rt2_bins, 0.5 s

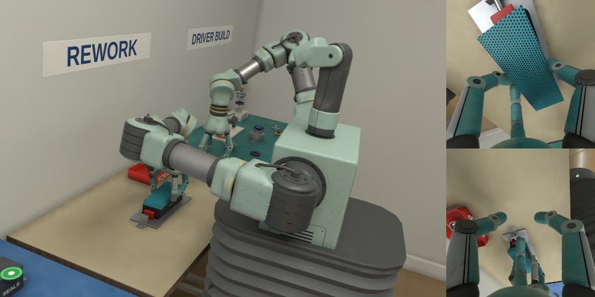R 374 -350 133, 0 0 -100, -59 81 0, 51, tips 0 -33 147, 29 16 147, -29 17 147. L 431 -146 53, 5 0 -100, 100 0 5, 43, tips 0 52 146, 10 -16 141, -8 -16 140. Base. Camera -19 985 689, 24 -90 -35, -94 -31 14

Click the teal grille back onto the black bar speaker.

0 128 128 128 128 128 128 164 128 128 128 128 128 128 128 128 128 128 128 133 128 128 128 208 128 126 128 133 131 134 122 130 135 128 128 128
